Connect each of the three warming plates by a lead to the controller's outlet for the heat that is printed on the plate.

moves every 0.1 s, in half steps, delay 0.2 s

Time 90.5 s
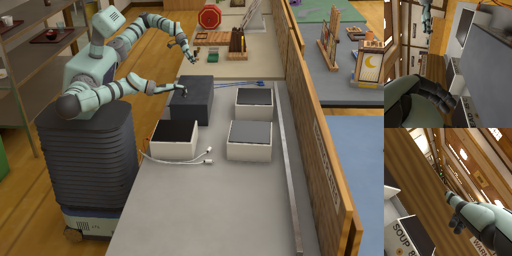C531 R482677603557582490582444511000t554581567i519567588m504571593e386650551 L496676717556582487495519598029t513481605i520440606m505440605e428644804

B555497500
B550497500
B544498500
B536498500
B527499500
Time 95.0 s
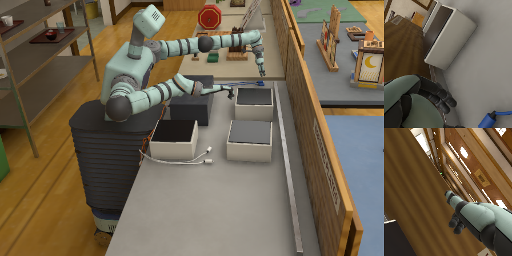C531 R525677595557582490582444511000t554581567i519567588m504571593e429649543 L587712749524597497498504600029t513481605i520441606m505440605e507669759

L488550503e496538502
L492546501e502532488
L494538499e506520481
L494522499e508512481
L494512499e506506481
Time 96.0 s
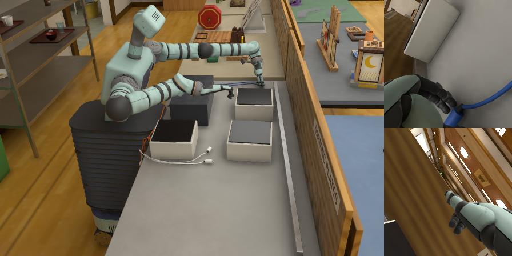C531 R525677595557582490582444511000t554581567i519567588m504571593e429649543 L586729750524597497496504600028t513481605i520441606m505440605e506678759

Li500499500
Lt500495500i500504500m500503500
Li500505500m500505500
Lt500496500i500505500m500505500
Lt500495500i500506500m500505500
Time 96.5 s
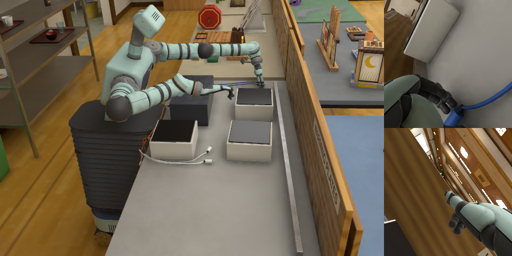C531 R525677595557582490582444511000t554581567i519567588m504571593e429650543 L586729749524597497496504600025t513479604i520442606m505442605e507678758

Li500506500m500505500
Lt500496500i500507500m500505500
Lt500495500i500508499m500505500
Lt500500499i500508499m500500499
Lt500494498i499505498m500503498
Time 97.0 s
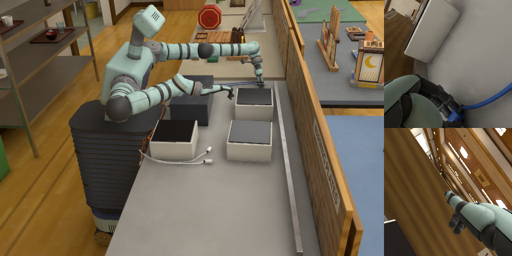C531 R525677595557582490582444511000t554581567i519567588m504571593e429650543 L586728749524597497496504600014t513474605i520448606m505448606e507678758

Lt502484495i498508497m500507497
Lt503475490i497512495m499511495
Lt504474489i498513495m499512495
L494498501
L494488501
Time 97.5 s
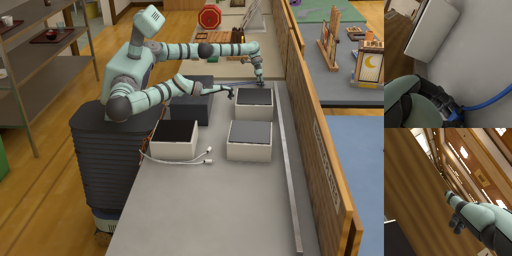C531 R525677595557582490582444511000t554581567i519567588m504571593e429650543 L586728749524597497496504600010t512472604i520450606m505450605e507678758

L494474501
L492460501t503479491i497512495m499510495
L492452499t502483493i497510496m499509496
L494458497
L494468499
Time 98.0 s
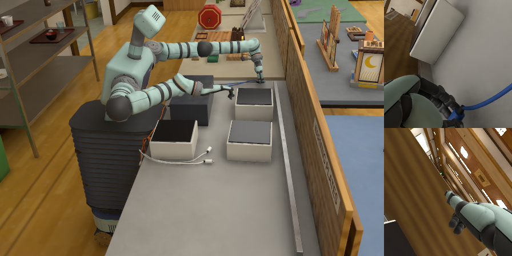C531 R525677595557582490582444511000t554581567i519567588m504571593e429649543 L586723750524597498496503600010t513472604i521450606m505450605e505677762

L494482499
hold
hold
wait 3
L492496499
hold
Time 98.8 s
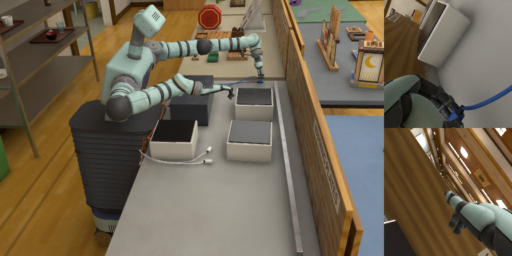C531 R525677595557582490582444511000t554581567i519567588m504571593e429649543 L586718749524597498496504600010t513473604i520450606m505450605e505674764

hold
hold
R505500509502500502500 L487488492501500496500
R515504522504502503500 L475478481505500489500
R531508542507502505500 L458466471506502483500t502480493
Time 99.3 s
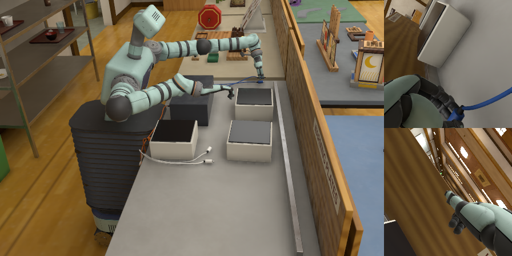C531 R525677595557582490582444511000t554581567i519567588m504571593e429649543 L585718749524597498496504600010t513473604i520450606m505450605e504675765

R544514559509504507500 L447456460505506479500t503478492i498511496m500510496
R551518566511504507500 L438456451503508477500t503476490i498513495m500511495
R551518568511504507500 L431460444501508478500t503475489
R551516570513504508500 L424474441500510480500m499512494
R553516572513504508500e590534559 L422486439498510482500
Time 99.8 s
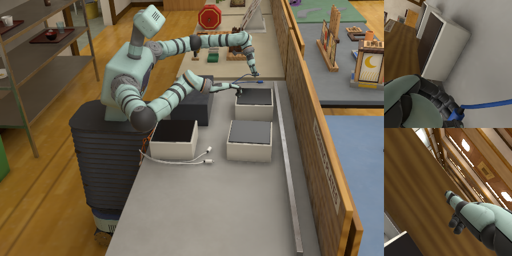C531 R535680608552585494586449504000t554581567i519567588m504571593e451664547 L575709740540592502499498600010t513473604i520450606m506450605e491674785

R555518570513504508500e580528563 L424494441497510488500
R553518566513504506500e568526562 L428496440495512493500
R550518564513504506500 L428498438496512497500
R550516564513504506500 L426498437496512500500
R553516566513504506500 L431498432497510506500
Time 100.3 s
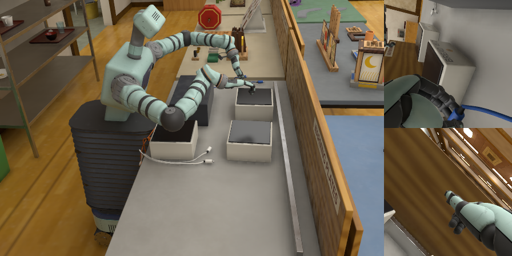C531 R550686628544590503590457495000t554581567i519567588m504571593e475673563 L555705724553585497508499600010t513472604i521450606m506450605e480670795

R555518570515504506500 L440496425499510510500e530500478
R555518568515506506500 L451494415504508516500
R554518564515506506500 L461494410510506517500
R552516562515504504500 L467492409514502518500t504478492i497512496m498511495
R550516560515504504500 L469490413518500518500t504476490i497512495m498512494
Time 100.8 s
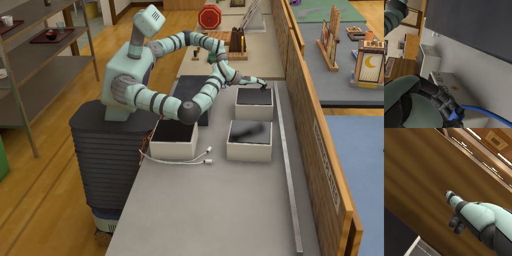C531 R565692648536592512593465486000t554581567i519567588m504571593e489678583 L538705704547588492516500599010t513472604i521450606m506450605e484670791

R552516564515504504500 L472494421522498517500t504475490i497513495
R555518566513504504500e521490588 L475502433524498515500t503482493i498510496m499509496
R547518557510504503500 L484518456519498510500t503480493i498511496
R535518542508502501500 L491532479511498507500t503481493i499510496m500508496
R521522526 L495536493t502482493
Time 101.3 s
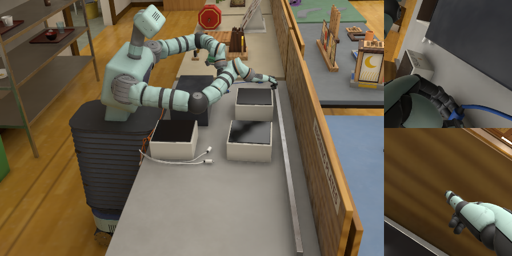C531 R580698667530593522594474479000t554581567i519567588m504571593e496678606 L531705683532594510517484597010t513473604i520450606m505450605e502667770

R511526511 L496534499
R504522500502502498500 L498528500
R500514496 L498518498
hold
R496500499
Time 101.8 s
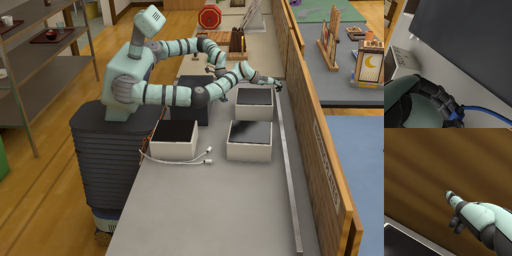C531 R586705674530592525594476477000t554581567i519567588m504571593e497679616 L530715680529595515517480596010t513473604i521450606m506450605e505671766

hold
L498498500
hold
hold
R498496496 L500496498
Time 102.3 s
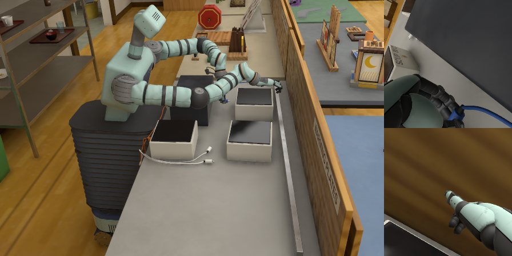C531 R586706674530592525594476477000t554581567i519567588m504571593e497680616 L530716680529595515517480596010t513473604i521450606m506450605e504672766

L502496498
hold
hold
hold
R496506499500498500500 L502500498502498498500t502479492i497511496m499509496
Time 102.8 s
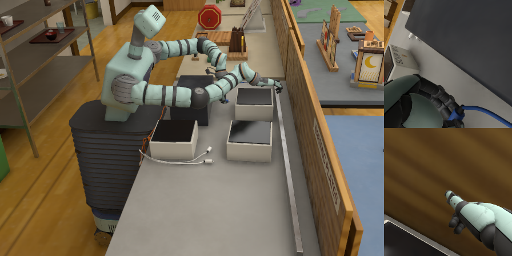C531 R586707674530592525594476477000t554581567i519567588m504571593e497679616 L530716680529595515517480596010t513473604i521450606m506450605e504672766

R496516499 L508506497501498494500t502478492
R496524497500498500500 L515510494499498492500t502478491m499510495
R496528499 L519512494499498490500i498512495
R494526499500498498500 L515510494
R494522499 L512506497500500496500
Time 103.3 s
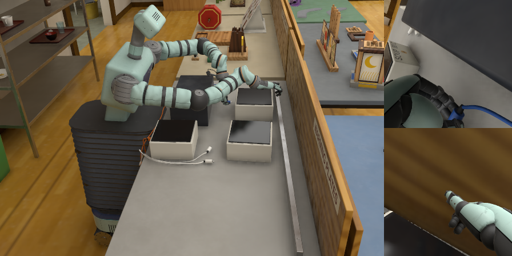C531 R586711674530592526595476478000t554581567i519567588m504571593e496681616 L533719679533593515515479597010t513472604i519450606m505450605e505673765

R494516499 L508500497
R496510499 L508498497
R496502499 L508496497
R496498499 L506496499
L506496499
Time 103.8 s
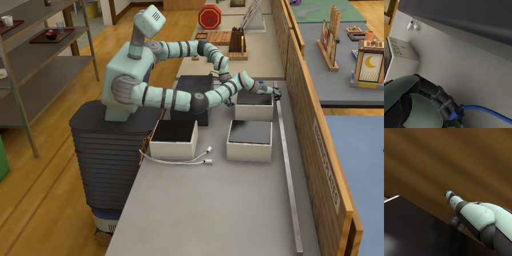C531 R586717674530592526594475479000t554581567i519567588m504571593e495685615 L537720679535592515514479597010t513472604i519450605m505450605e505675763

L506496499t502476489i498514495m499512494
Lt502473488i498515494m499514493
Lt503471486i497517493m499515492
hold
L502498500
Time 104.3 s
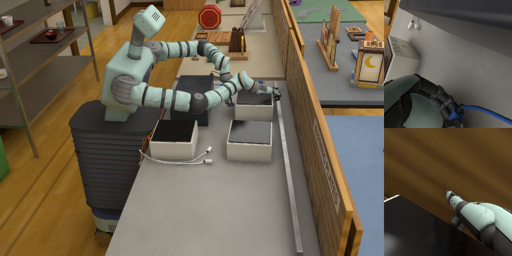C531 R585717674530592526594475479000t554581567i519567588m504571593e495685615 L538720678535593515514479597009t513472604i520450606m506450605e505675763

Lt503467482i498519492m497517491
R492498499 L502498502499500494500t505461476i497523489m497520488
R488498501 L502500502499502490500t505461475m496521488
R486496502 L506500501499506492500
R486496502 L512498501500510496500t505461475
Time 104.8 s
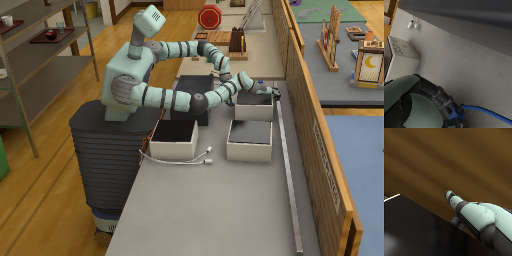C531 R585717674530592526594475479000t554581567i519567588m504571593e495686615 L538720678537592514514479597009t514471604i520450606m507450605e505676763

R488498501 L518498500500514500500
R490500499e500496496 L520498500500514500500
R490498499 L520498500502510498500
R492498501i500495499m500499500 L518500500
Ri500493498
